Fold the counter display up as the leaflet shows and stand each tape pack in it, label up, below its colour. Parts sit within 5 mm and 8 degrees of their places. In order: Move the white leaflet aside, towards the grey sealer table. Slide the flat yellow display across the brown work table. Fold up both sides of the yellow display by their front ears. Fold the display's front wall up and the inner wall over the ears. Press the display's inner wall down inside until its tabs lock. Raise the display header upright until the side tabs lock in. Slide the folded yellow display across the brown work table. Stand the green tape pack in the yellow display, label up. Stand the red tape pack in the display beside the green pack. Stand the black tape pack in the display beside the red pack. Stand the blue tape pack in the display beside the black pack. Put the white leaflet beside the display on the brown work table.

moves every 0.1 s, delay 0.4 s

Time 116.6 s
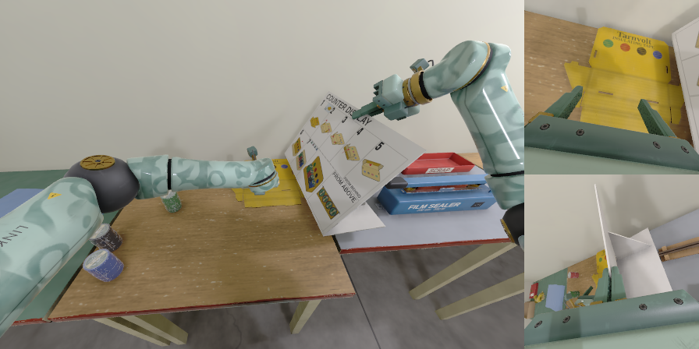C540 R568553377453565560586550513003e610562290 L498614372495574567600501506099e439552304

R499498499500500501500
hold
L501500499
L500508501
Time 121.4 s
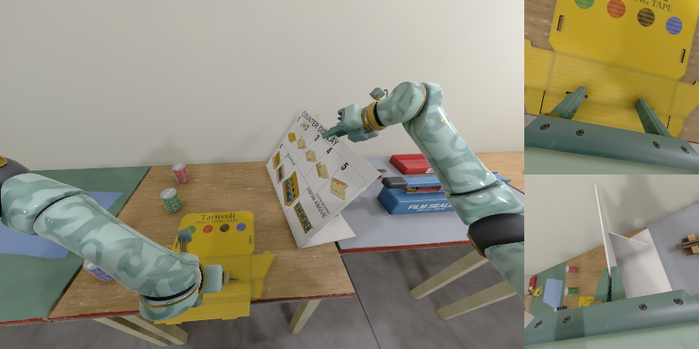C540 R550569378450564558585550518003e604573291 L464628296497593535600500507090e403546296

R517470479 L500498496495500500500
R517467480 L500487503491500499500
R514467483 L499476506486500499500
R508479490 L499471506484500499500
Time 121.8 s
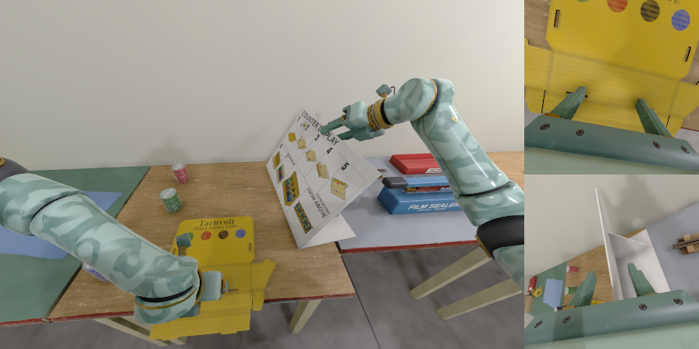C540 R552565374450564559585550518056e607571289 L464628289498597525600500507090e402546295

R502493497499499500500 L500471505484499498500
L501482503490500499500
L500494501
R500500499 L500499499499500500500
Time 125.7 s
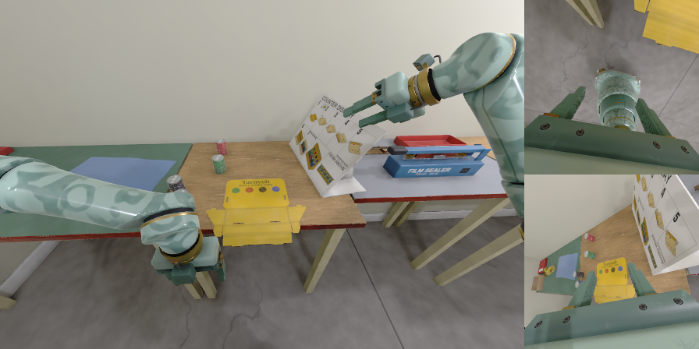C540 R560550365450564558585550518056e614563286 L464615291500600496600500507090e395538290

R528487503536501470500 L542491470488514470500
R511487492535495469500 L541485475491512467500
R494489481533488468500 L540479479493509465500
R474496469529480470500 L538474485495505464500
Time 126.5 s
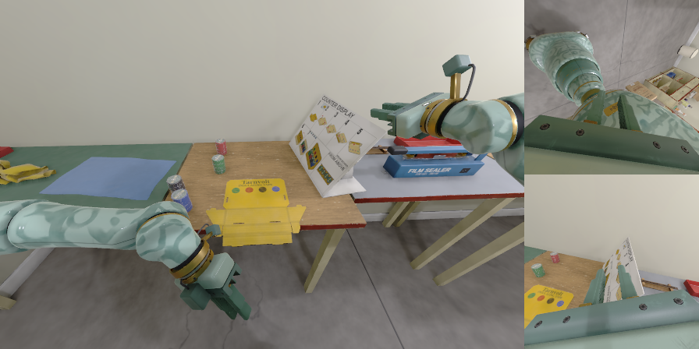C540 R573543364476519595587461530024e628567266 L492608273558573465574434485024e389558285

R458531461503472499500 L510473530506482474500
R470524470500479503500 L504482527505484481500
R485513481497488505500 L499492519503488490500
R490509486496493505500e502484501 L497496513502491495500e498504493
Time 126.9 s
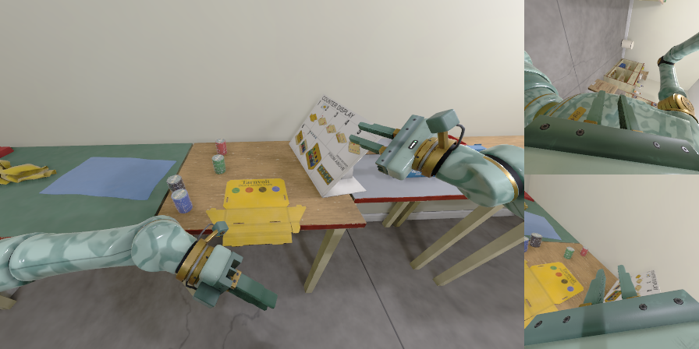C540 R552552345441508581553429546024e634563252 L504594276589535472533406487024e385573276

R491508487496494505500e501487502 L497497511502492496500e496501495
R491507488496494505500e500491503 L497498512502493496500e497502495
R491507488496493505500 L497498512502493496500e498503494
R490508487496493505500 L497497512502493497500e498503494
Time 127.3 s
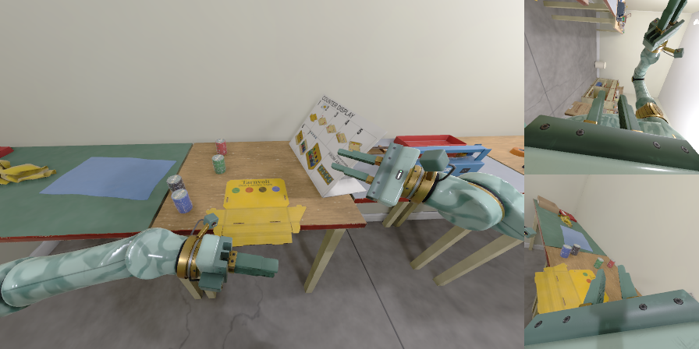C540 R541561334422505562542431559024e636555249 L506587286599515493513402485024e383581268

R490508487496493505500 L497497511502493497500e498503495
R490508486495493508500 L495499514503491497500e496500496
R489507483487493518500 L488503525504484497500e491480504
R489506481478493527500 L480506535505477498500e489462513
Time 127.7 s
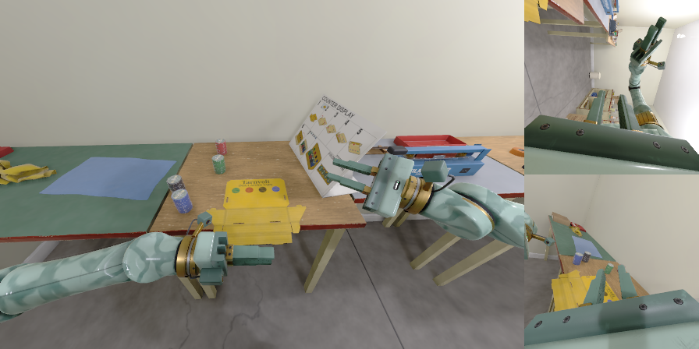C540 R537564329416502555542438566024e636551250 L504586291600509504509402484024e382582265

R494508491473498531500 L472513538506475502500e490463510
R500513505468504532500 L465522537505474507500
R503523515464510529500 L462528531502476511500
R505535521462514523500 L462531525501478514500
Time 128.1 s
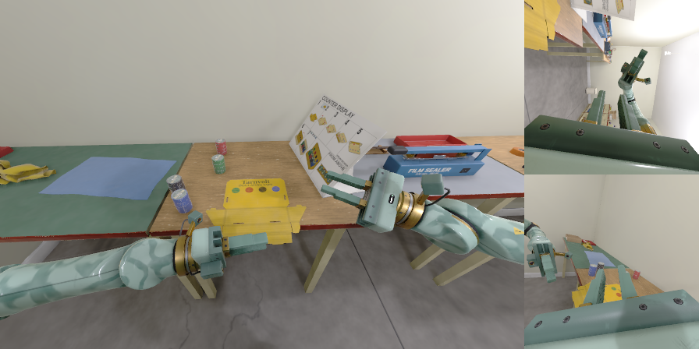C540 R533567323412494547544453576024e636553251 L502586298598504520508402481024e379579265

R505549520459515517500 L461532520500480515500
R503561516457515512500 L462533515499482516500e496494497
R501564506461513505500e492514511 L464532509497485516500e496493498
R499562495465510500500e493508511 L466530503496489516500
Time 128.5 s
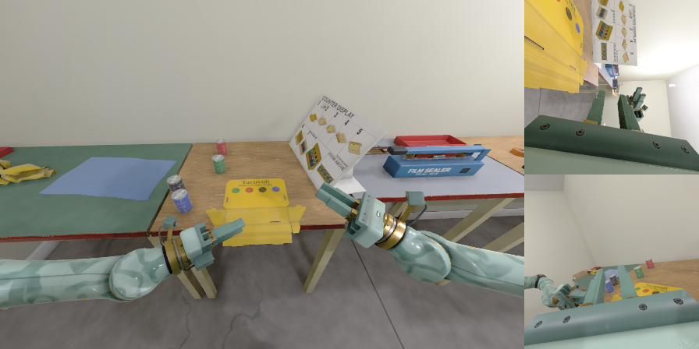C540 R532573324422478558556516581024e633562255 L488595314583510554524405480024e375568266

R499558488467508497500 L468529500496490516500
R499555486469507497500 L470528499496491516500
R499536490479504498500 L480519499497494511500
R500513496
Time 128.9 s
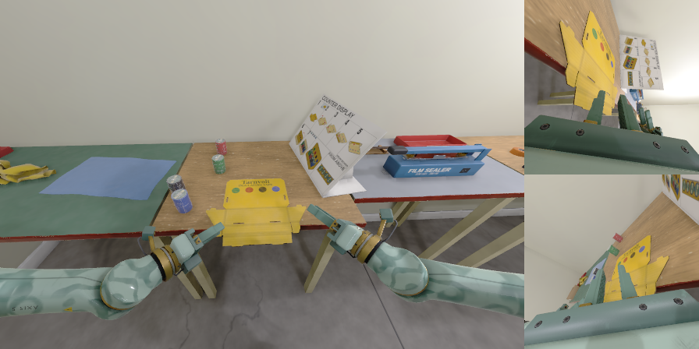C540 R534598330440507580562567541024e630571258 L471609321561528574549413491024e373565264

R500502499
hold
hold
L500500500
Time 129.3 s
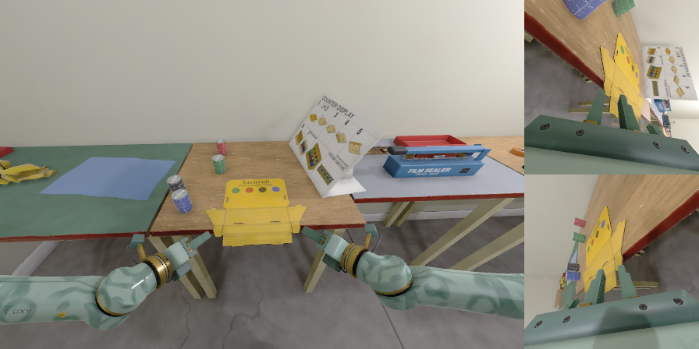C540 R533620326448542575566575504024e627574263 L459620321544543579567426503024e372564262

hold
R500499501
hold
R500499500
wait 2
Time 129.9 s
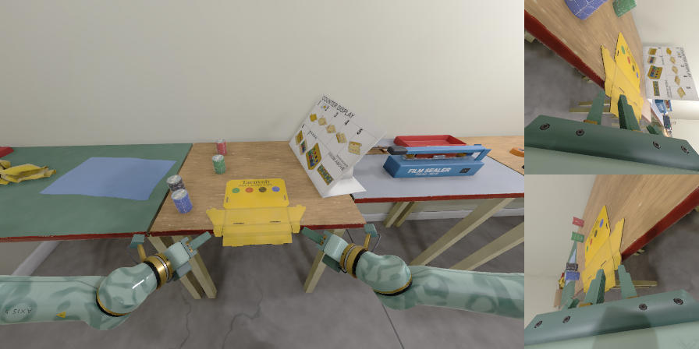C540 R533621325448543574567574503024e627574263 L459621321544543579567426503024e372564262

R500505503499501514500 L501505502501500486500
R499511504499501527500 L503511504501500473500
R499514502499499528500 L502513502501500473500e501524487
R500512502499499524500 L501511501501500476500e503521491
R500511502499500522500 L502509501501500477500e506520494
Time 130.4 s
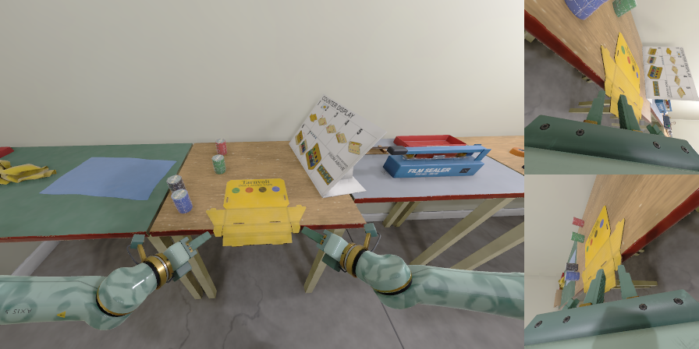C540 R533620326447541574564577503024e627574263 L459621322545541579565424503024e372564262

R497510504499500523500 L504509503501500476500
R493509506498500525497 L507509506502500474496
R488505509499500519500 L511506510501501481500
R484501513 L513502515500501492500
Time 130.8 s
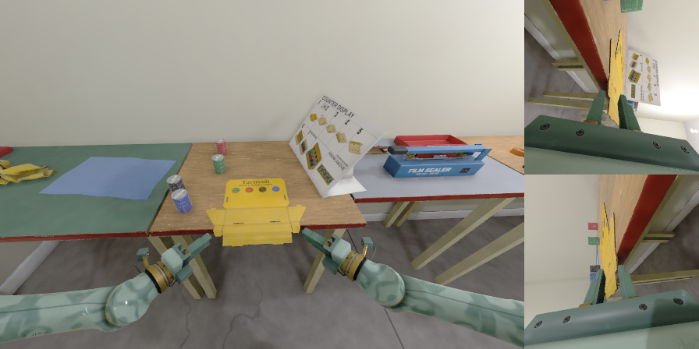C540 R533626328435519574530596501024e625584254 L459626323557520580530405502024e372573257

R488499511 L510500513
R496499505500500500479 L504499505500500500480
L501499500
hold
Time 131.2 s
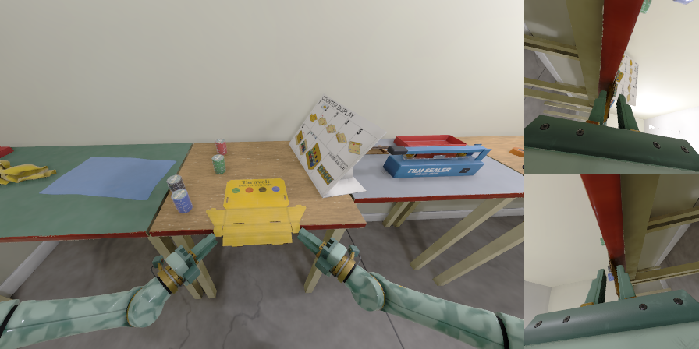C540 R530630330432501574501600500021e618594252 L463629326561501579501400500020e378584258

hold
hold
hold
R501500499
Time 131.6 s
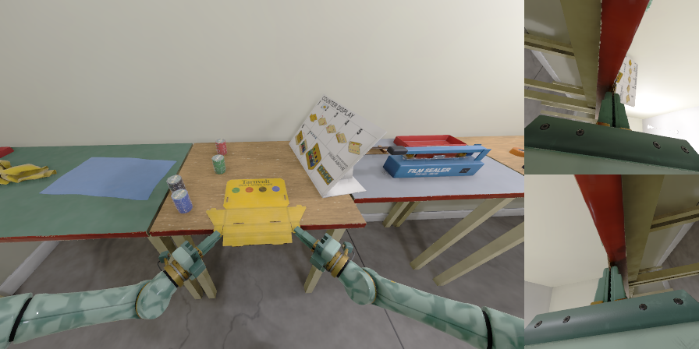C540 R527630334432500574500600500002e616596255 L465629330561500579500400500002e381585260

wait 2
R501499500500500491500 L499499500499499513500
R501498500501500483500 L499498501498499525500e491481505
R500497499501500481500 L500496501498499529500
R499496499501500481500 L500496501499499529500
R499496499501499481500 L500496501499500529500e501477519
R499497500501499480500 L501496501499500530500e506475526
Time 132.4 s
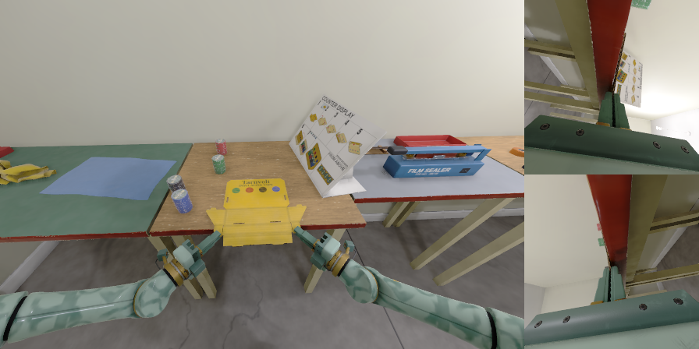C540 R527630334432504574506600500002e616596254 L465629329561505579508400501002e380584260

R499499499501499480500 L502497501499500530500e512477529
R499499499500498480500 L503497500498501530500
R499498499500498480500 L503497500498501530500
R498498499500499480500 L503498501498501530500
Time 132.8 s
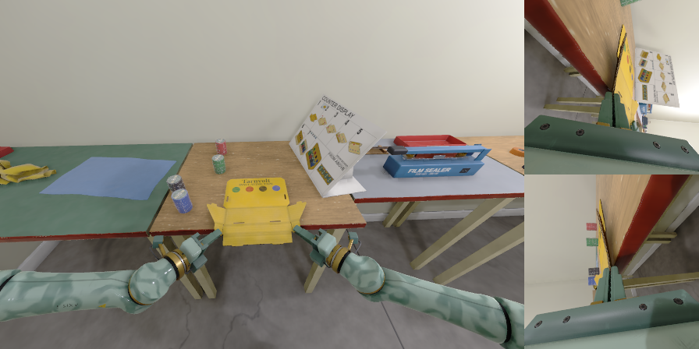C540 R527628333437521574533594501002e619591257 L466627329552532579549413503002e378574266

R498499500501499481500 L503498501499501530500
R498499500501498481500 L504498501499501530500e535491531
R497499500501499481500 L504498501498500530500
R497498500501499481500 L505498501498500529500
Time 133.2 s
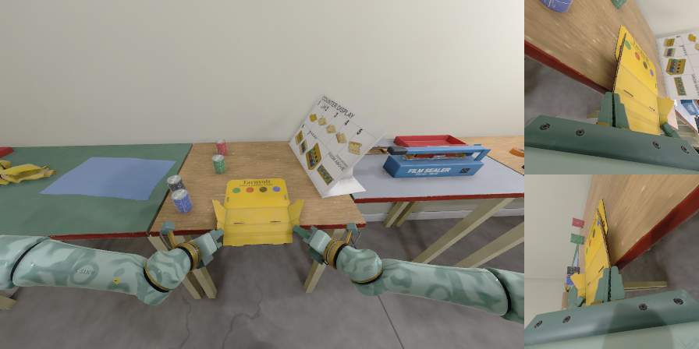C540 R527627333448541575564577502002e620582267 L467627329529556578585448505002e385566279

R497498500501499481500 L505499500498501529500
R496498500501499481500 L505500500499501529500
R496499500501499481500e480501519 L505500500499501529500e543502515
R496499500502499482500e479502518 L505501500498501529500e543501512
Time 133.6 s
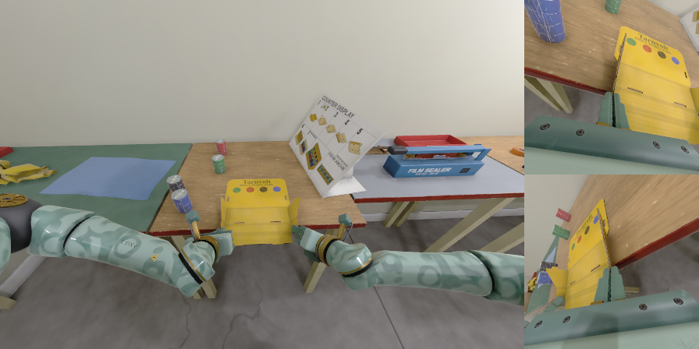C540 R526627333462554575584554503002e616580276 L468626330500565576600492506002e399562292

R496499500502499482500 L505501500498501528500e542502509
R496499500502499482500 L505501499498501525500
R496500500502499481500 L502500499499500505500
R495500500502499479500 L499499500500500482500
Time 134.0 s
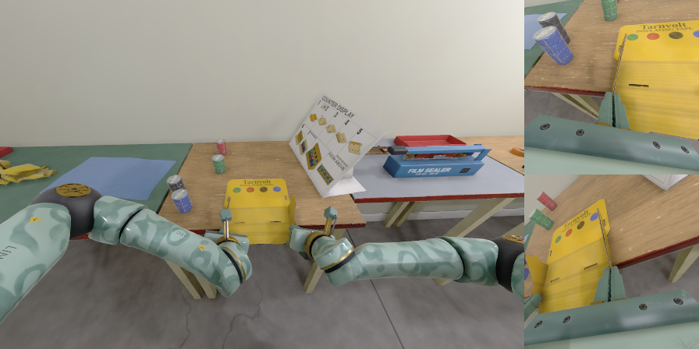C540 R525626333480563575596526504002e608580284 L470626330472560575593537505002e418564299

R493501499502500477500 L497498500501500472500
R494500500502500476500 L497498500501500471500
R495501499502500476500 L498499499501500471500
R495501499502500476500 L497499500501500471500
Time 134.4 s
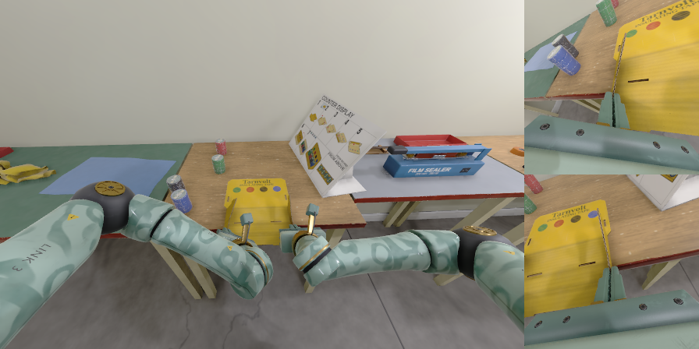C540 R524626333499565576600496505002e598583290 L470626329461554575584555504002e430564302

R495501499502500476500 L496500499501500472500
R495501499501500479500e474519492 L497500499500500474500
R498501499498501497500e493503499 L498501499493501481500
R501500498494503519500 L499502499485503489500
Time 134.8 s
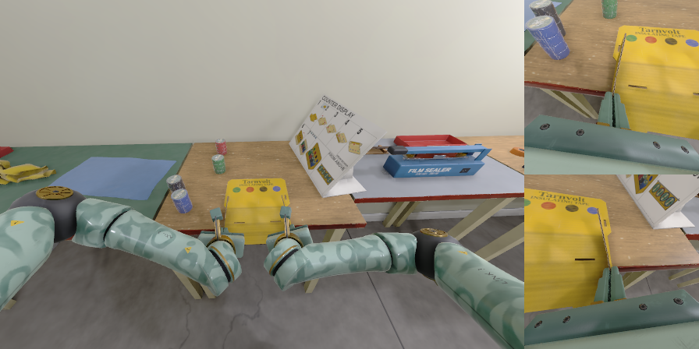C540 R523626333523559577591459505002e584589293 L469626329487564576599514505002e412564297

R504500498491504530500 L500503499481504493500
R504501499489505531500 L501503498480504494500
R503501500484505527500 L500503498480505495500
R503502499478504523500 L500503498479505495500
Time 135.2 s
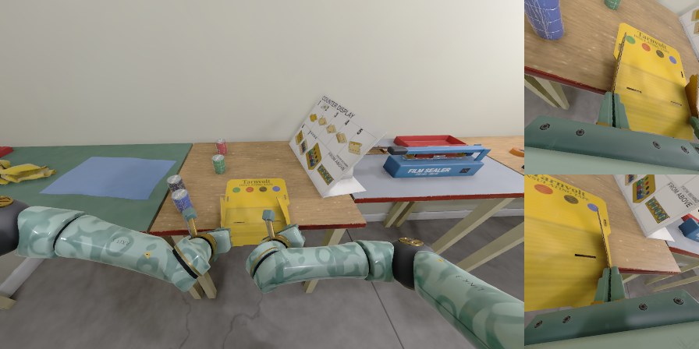C540 R522626333532556576584445505002e575595292 L468626330510568572598480505002e397562290

R502503499474503521500 L500503498479505494500
R502503499472501520500 L500503498480506494500
R502503499471499519500 L499502498481506494500
R502503499472497519500 L499502498480506495500
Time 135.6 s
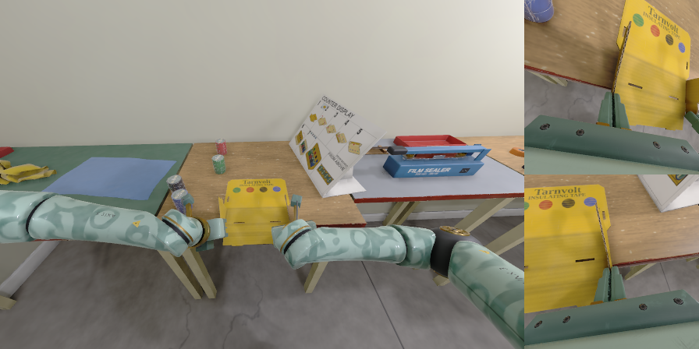C540 R523626333507578562599486506002e590586293 L468626329522584550596472504002e391552288

R502503499473495518500 L500502499481507495500
R502502499475494517500 L500502499482507495500
R500501499483496512500 L501502499488505497500
R500502499 L501502498
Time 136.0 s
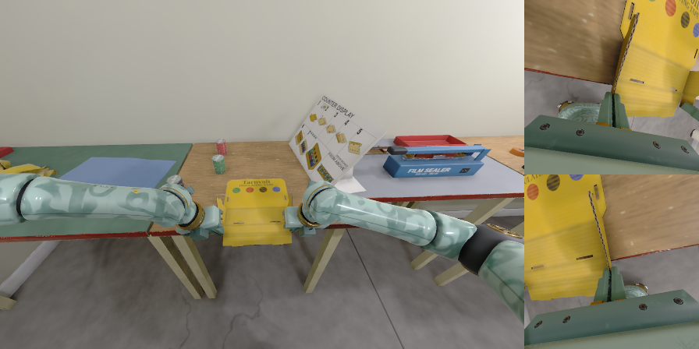C540 R524626332484593532599515506002e601580290 L468626329533591527594465504002e390545287

R500502499497499500500
hold
hold
R494499500490518499500 L506500499490482500500e508493506
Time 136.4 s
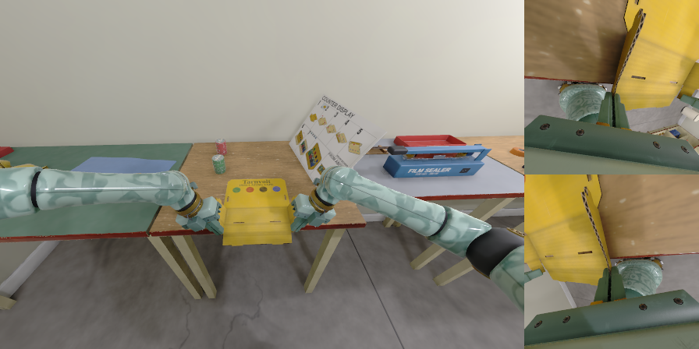C540 R525626332460592500591540505002e604579288 L467626329541591503591459505002e391546288

R489497501482537499500 L511498501482464499500e513487509
R488497503480543499500 L512498504480458499500e517487511
R489497505480543499500 L511498506479456499500e515488509
R490497508480543500500 L509498508479456499500e516488509
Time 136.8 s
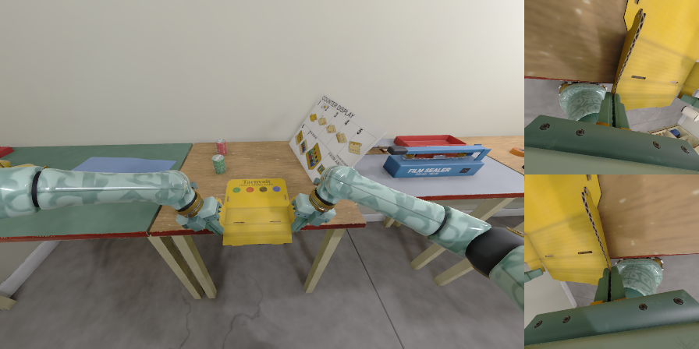C540 R525626332459591499591541500002e604579288 L468626329541591503591459509002e392546288

R492498509480543500500 L507499509479457500500e517490509
R494499511480543499500 L504500510479456500500e511498506
R496500512480543499500 L502501511480456500500e506506504
R498501512480544498500 L499502512480456500500e506505504
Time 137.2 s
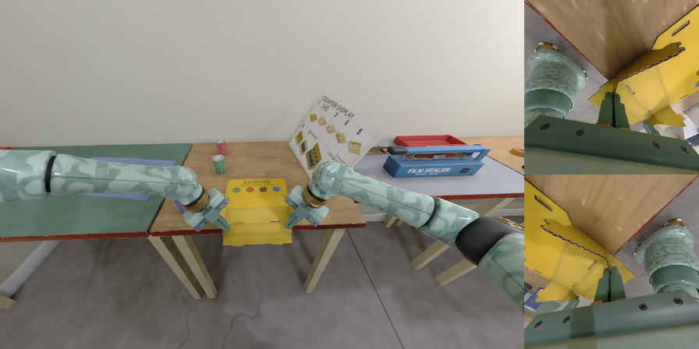C540 R520624334460592499569529434002e601576292 L473624331542591502562470572002e398540292

R501502513480544498500 L497503512480456500500e507502504
R503503513481542498500 L495505511480457501500e503507502
R504504511485536498500 L494505509483463501500e500511501
R502502502498506499500 L498504500497493501500e495512498
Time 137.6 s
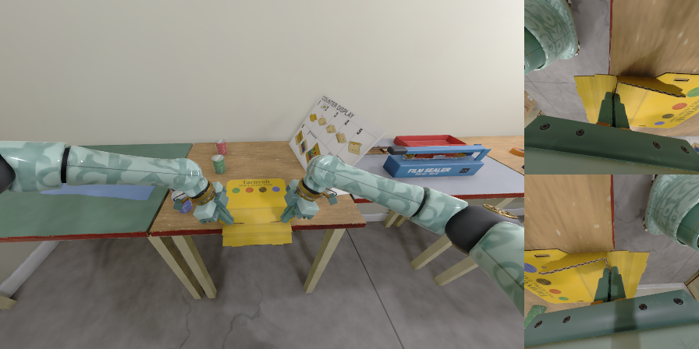C540 R517623339459591498512503401002e597573296 L475622337542591502503497600002e403538295

R499500492512474500500 L502502491512526501500e493512497
R499500487519459501500 L502502487518540501500
R501501487519456501500 L500503486519543502500
R503502488519457501500 L498504486518543502500
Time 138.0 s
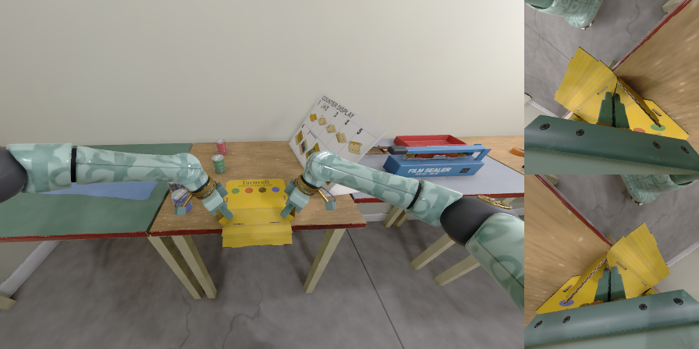C540 R518624344459591497459479411002e595570298 L474623341542591501452521585002e404540296

R504503489517460500500 L497504488516539502500e492510495
R504503493511475499500 L497504492510524501500e495505497
R502502497504491500522 L498504496503509501522
hold
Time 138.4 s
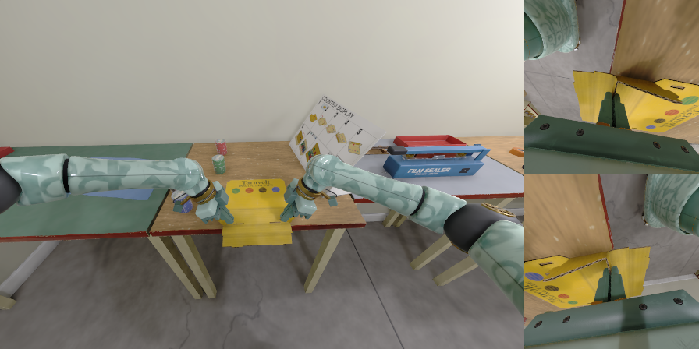C540 R517623339459591498508501400002e597573297 L475622337542591502499498600002e400545294

hold
hold
R501497499500499499506 L499497499500500500506
R506487500 L495487499
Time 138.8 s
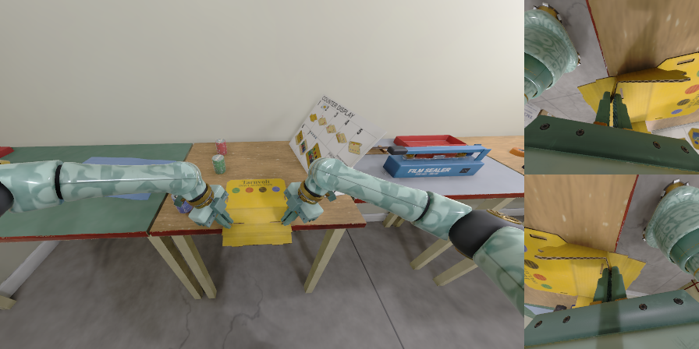C540 R518624336459591498544518412019e599575294 L474623333541591502535482592022e397547292

R510479499502498499516 L490478500500502501516
R507487491512490491500 L492482504502511505500
R503501483522481483517 L497490509503521509517
R500506481526478480500 L499495512503525511500
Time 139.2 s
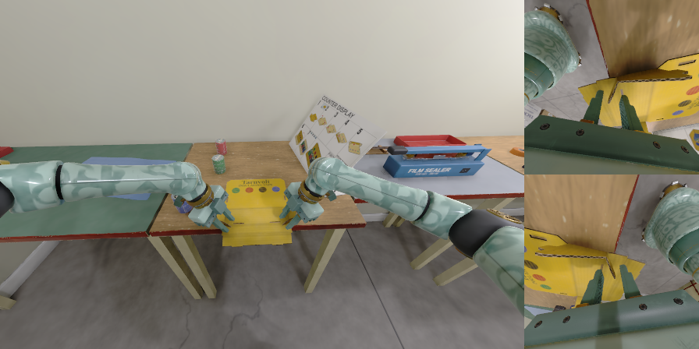C540 R518624336460591498544518412030e599574294 L474623333541591501536482592030e397547292

R500506481527477479516 L499495513504525512516
R499504481528476479500 L499495512505525512500
R498503481528477480516 L499495512505526511516e525493511
R497503481527477480500 L499495512504525511500
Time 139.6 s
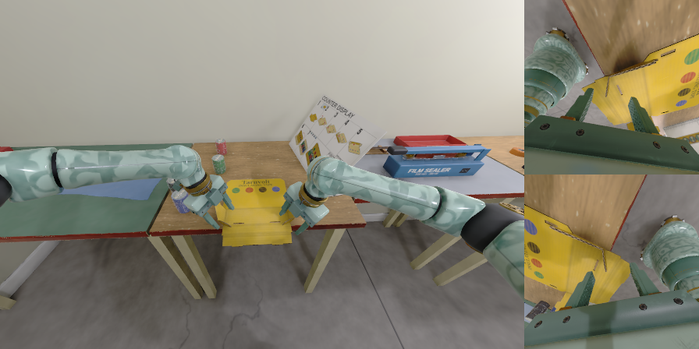C540 R521619333472595509560525424063e601571295 L471616335534594498552483584063e398544293

R497502481527477479515 L498495513504525512515
R496501482526478480500 L498495513504524511500
R496500483524480482500 L499495512504522510500
R497500489515488489500 L500496507503513506500
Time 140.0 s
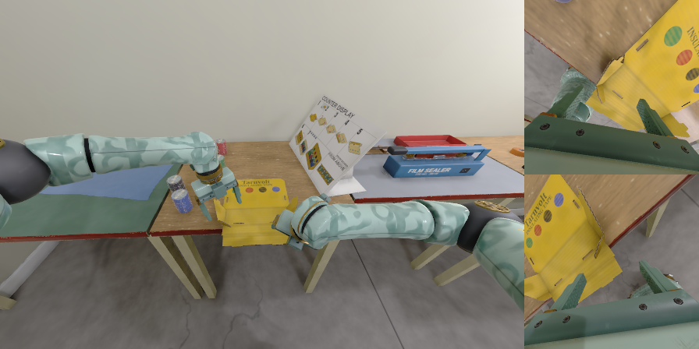C540 R520622323494588548592524468095e597572297 L470614342513599494585492552095e409542298

L500498502501504502500
hold
hold
hold
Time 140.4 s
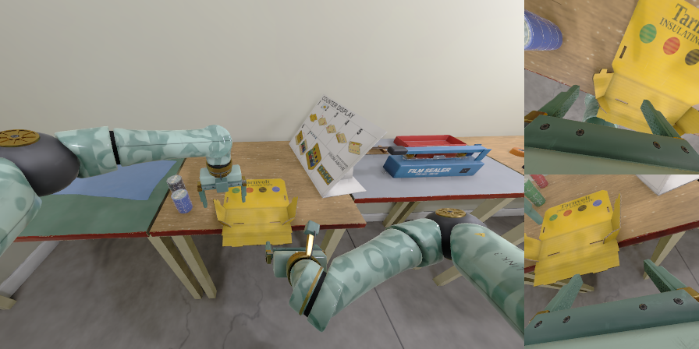C540 R519622316496566575600501504110e589578297 L470612347496600498598504520110e419541302

hold
hold
hold
hold
R500514501 L503516500
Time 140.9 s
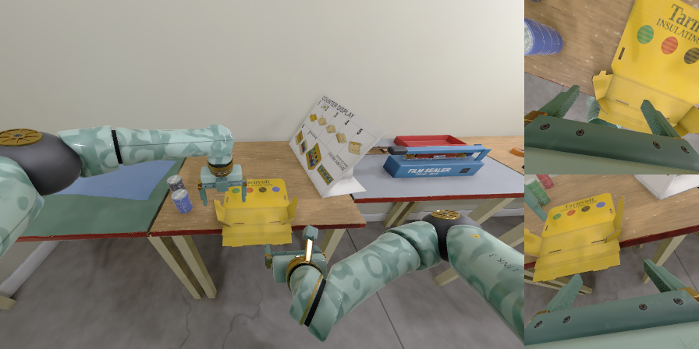C540 R519622315496565576600500505110e588580297 L470612347495600498598505518110e419540302

R500527502 L506532501
R499530504500501500500 L506536501
R499526506 L504530501501500500500e508516502
R499515511 L502523500
R499502516 L501517500
R500488513 L500511499
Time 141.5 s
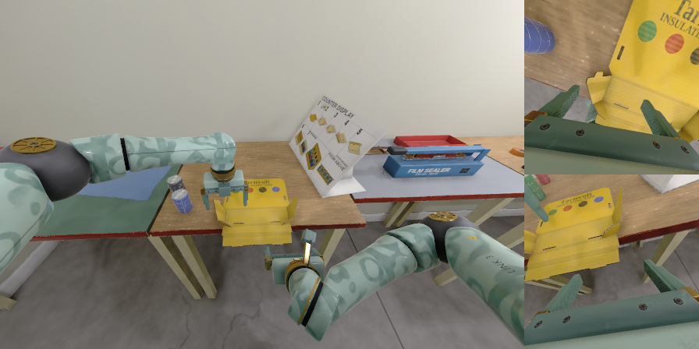C540 R519627316497565576600500505110e588581297 L471617348495600498598505519110e422545303

R501478509500499500500e504484506
R501476511498496503500 L500510499499500503500
R500478516497493506500
R501483521496489508500
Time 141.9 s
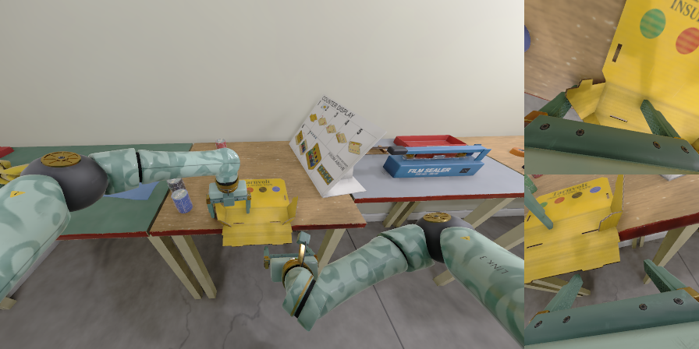C539 R518635321497564577600500504110e587581298 L472628349497600499598503518109e424551303

R501488524494487509500
R501491526494487510500
R500493525495488509500 L499509498498501504486
R495494519497492506500 L503509499498501506500
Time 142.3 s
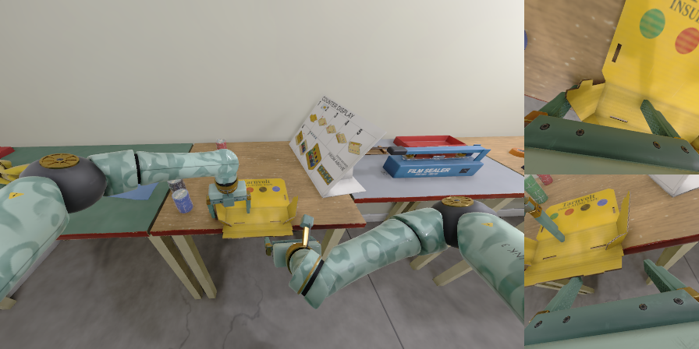C539 R518626326490566574599504510110e592571300 L473629349498600500598502519109e423551303

R488496513 L505509499498501508487
R483498509 L506508499498501507500
R483499508499501500500 L505509499498501506500
R488501513495499499500 L505509499
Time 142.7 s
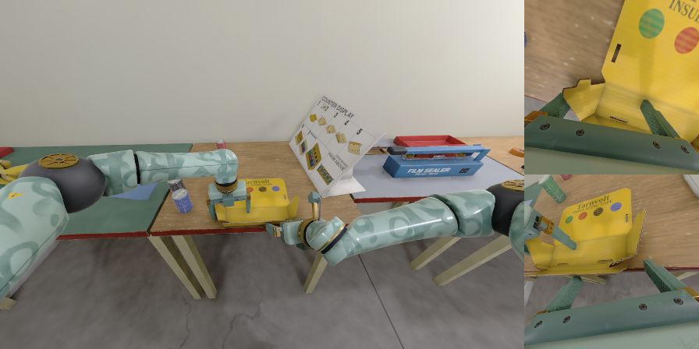C539 R518622336467570564594518529110e604559297 L473628349499600500598501519096e423551303

R494501518490498498500
R499499516485498495500 L502510498498501503500
R499501513481498493500
R500503511479499492500
